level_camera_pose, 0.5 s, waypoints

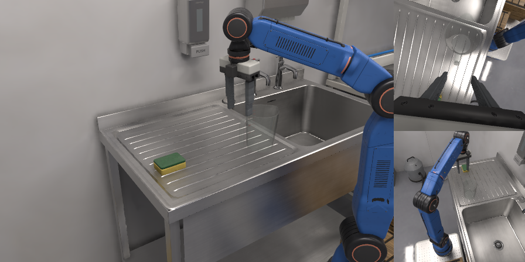R 136 461 1074, 6 100 5, 65 0 -76, 70. Camera 1550, -1 45 89, 100 1 0
R534615518506600505565500424070

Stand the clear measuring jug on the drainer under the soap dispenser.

R536619526507600505557500418070
